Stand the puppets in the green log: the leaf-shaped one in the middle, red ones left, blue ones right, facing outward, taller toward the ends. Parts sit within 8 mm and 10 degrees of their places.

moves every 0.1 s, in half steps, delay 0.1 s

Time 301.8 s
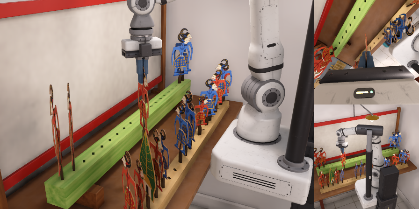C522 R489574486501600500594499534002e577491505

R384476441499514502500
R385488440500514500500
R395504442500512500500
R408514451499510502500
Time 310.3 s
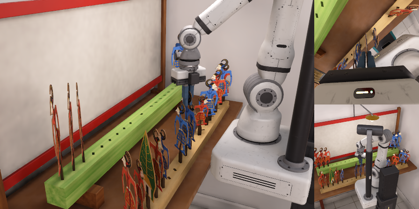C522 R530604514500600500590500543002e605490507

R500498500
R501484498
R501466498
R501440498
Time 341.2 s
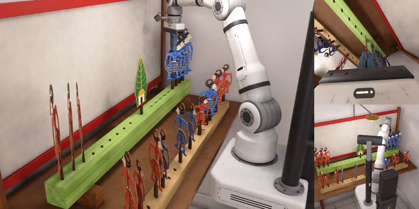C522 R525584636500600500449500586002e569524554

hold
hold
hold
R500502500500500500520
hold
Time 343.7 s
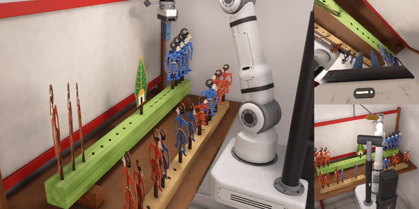C522 R515566610500600501466499594022e573515534

R479516369498528499500
R482516368499528502500
R482516368497528501500
R481516370498530499500
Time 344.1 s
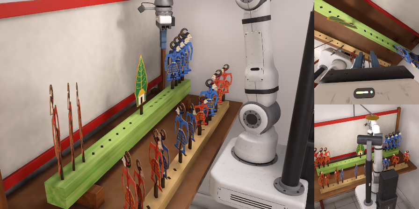C522 R511569582500600501486499599022e582511518

R481518370498530499500
R481518370498528499500
R482516368497528501500
R479516369497528501500
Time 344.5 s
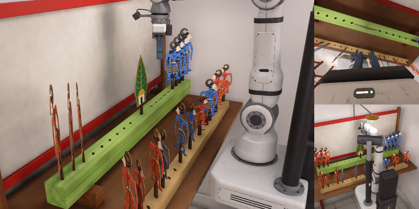C522 R506573551500600501510499599022e590510510

R479516369498528499500
R479516369498528499500
R479516369500528500500
R479516369500528500500
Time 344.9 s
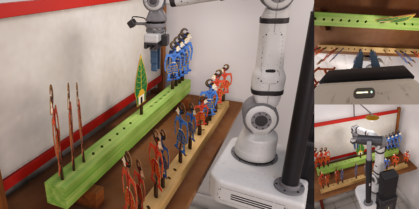C522 R503576527500600501528499596022e594510508

R479518369497528501500
R479518369497528501500
R480516367498528499500
R478516366498528499500
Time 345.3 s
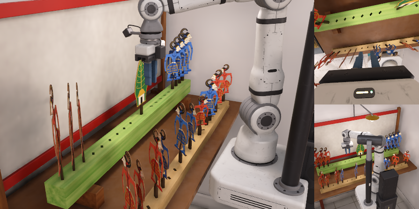C522 R498580496500600501550499587022e590510508

R478518368498528499500
R478518368498528499500
R478516366497528501500
R478518366497528501500
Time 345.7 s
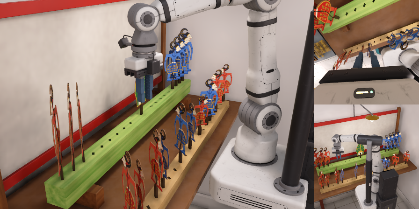C522 R495584472500600501564499576022e579511502

R478518366498528499500
R476518367500530500500
R478518368500528500500
R481518381497526501500
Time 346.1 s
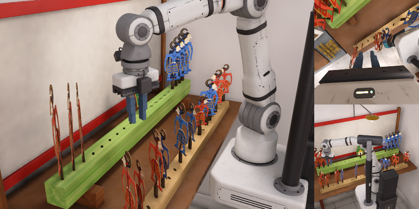C522 R490587444500600501579499561022e567515491

R482516397497522501500
R486512425498516499500
R492508452498510499500
R494502480
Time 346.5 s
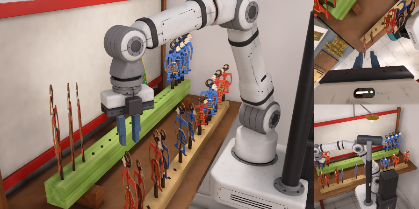C522 R486591419500600501589499545022e558522478

R498500495
hold
hold
R501530498
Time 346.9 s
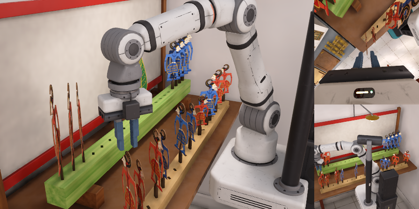C522 R486591417500600500590500544022e556523477

R500560496
R500576496
R499570497
R500544500
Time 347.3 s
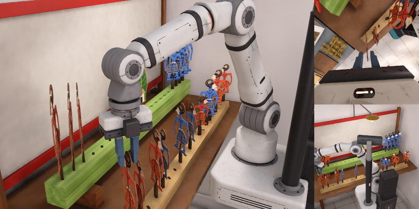C522 R486604416501600500590500544022e555524475

hold
hold
hold
R500500500502500501478
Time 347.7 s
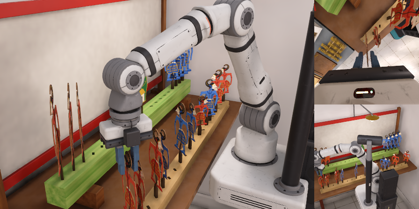C522 R486607416500600500590500544022e554524474

hold
hold
hold
hold
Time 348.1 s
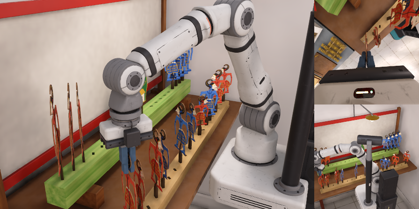C522 R486607416500600501590500544002e554524474

hold
R500498500
R500486500
R500470500
R500444500
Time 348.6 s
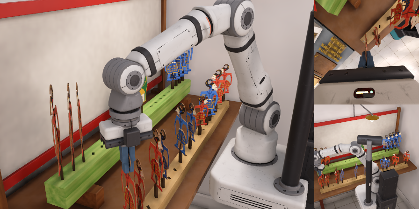C522 R486607416500600501590500544002e554524474

R500424500
R497420507500490500500
R489430519500478500500
R478444534498460499500
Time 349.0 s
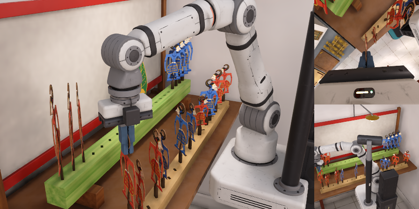C522 R486592416500600501589500546002e556523476

R470456546498446499500
R466466555499436502500
R464474558499432502500
R467478557500430500500
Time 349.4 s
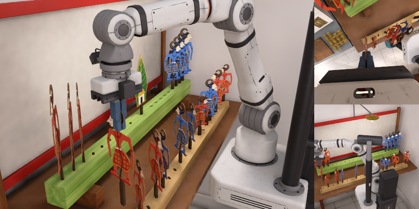C522 R480582425500600500566500575002e555522480

R468482558500428500500
R474484556500428500500
R478484556499430502500
R483484556501430503500
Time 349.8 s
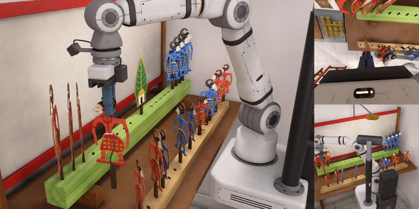C522 R473578438500600500521500598002e554521485

R485486557501428503500
R485488557500428500500
R483488556500430500500
R483488556500430500500
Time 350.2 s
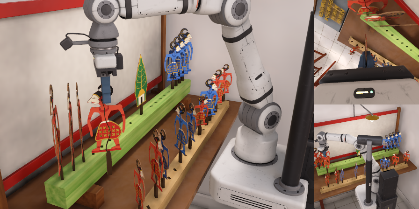C522 R470575450500600500469500595002e554520490

R483486556500428500500
R481488555500428500500
R476490555499428502500
R470492554499430502500
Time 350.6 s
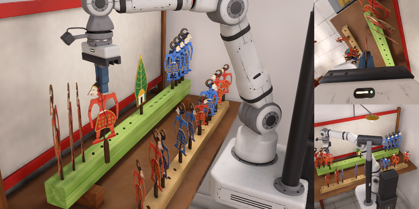C522 R467573460500600499431501572002e554519493

R466496555500430500500
R458504551502430501500
R456508548501430503500
R457510540499440502500
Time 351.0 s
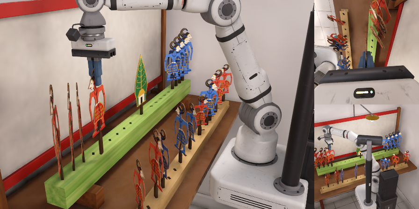C522 R459572473500600500403501522002e549521496

R461512532500450500500
R470510521500466500500
R482506511500478500500
hold
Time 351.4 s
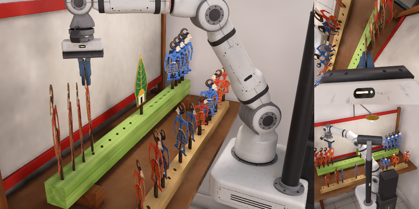C522 R451574480501600500401501488002e542525498

R497500501
hold
hold
hold
R505500498
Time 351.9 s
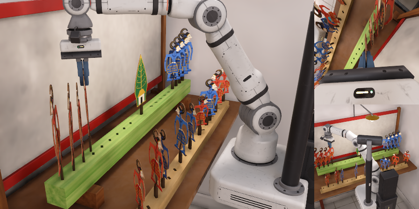C522 R450575481501600500402501481002e541526498

R509502495
R509502495
R506504496
R503506499
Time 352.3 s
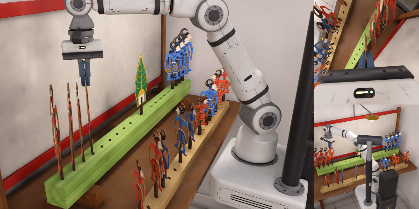C522 R451575480500600500402500481002e542525498

R503510499
R502512501
R500512500
R500510500
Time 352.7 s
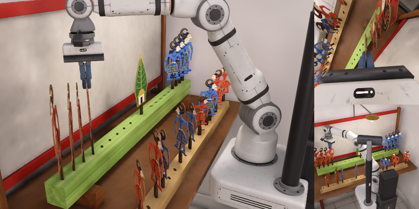C522 R452577480501600500402501481002e543524498

R500510500
R500510500
R500512500
R500512500
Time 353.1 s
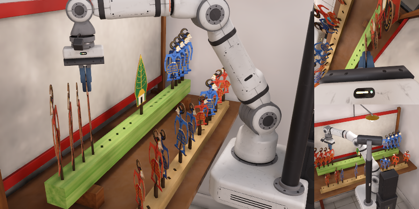C522 R451580480501600500402501481002e543524498

R500510500
R500510500
R500512500
R500512500
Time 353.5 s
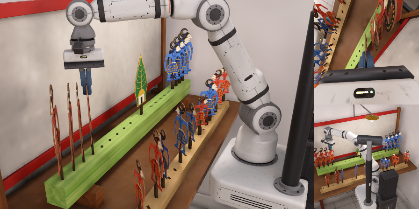C522 R451582480501600500402501481002e543524498

R500510500
R500510500
R500508500
hold
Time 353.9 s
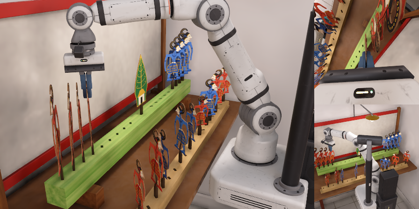C522 R451585480501600500402501481002e543524498

R500502500
hold
R500502500500500500520
hold
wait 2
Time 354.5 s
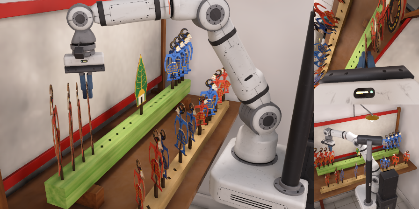C522 R452585480501600500402501481010e543524498

hold
hold
hold
hold
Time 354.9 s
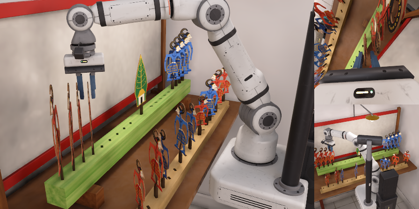C522 R452585480501600500402501481022e543524498

hold
hold
hold
R500498500
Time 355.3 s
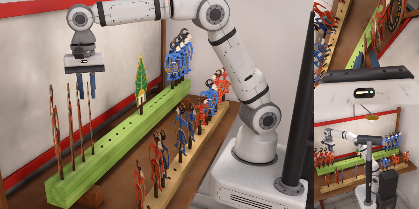C522 R452585480501600500402501481022e543524498

R500484500
R500466500
R503440499
R504424497
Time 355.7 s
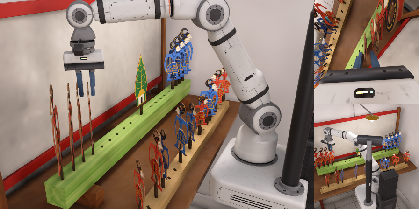C522 R451582480501600500402501481022e543524498

R509424491499498502500
R519438482500494500500
R539466474500492500500
R556494464500490500500
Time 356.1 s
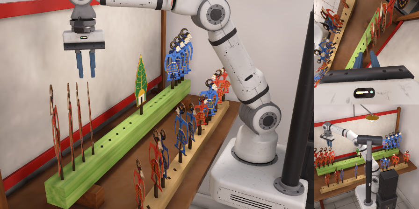C522 R453568479500600499402500481022e543524497

R579522458500488500500
R593544453500488500500
R600560452500486500500
R599566453500486500500
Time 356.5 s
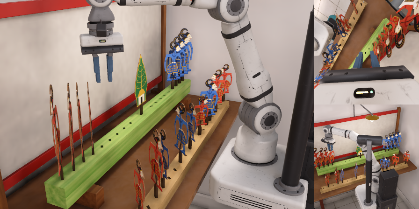C522 R466569471500600500404500473022e558517497

R599570453500486500500
R598570455500486500500
R590564458500488500500
R577556463499490497500
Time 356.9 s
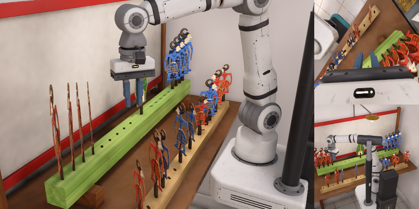C522 R490585459499600500408499462022e573513499

R555540473499492497500
R534526485
R516512494500498500500
hold
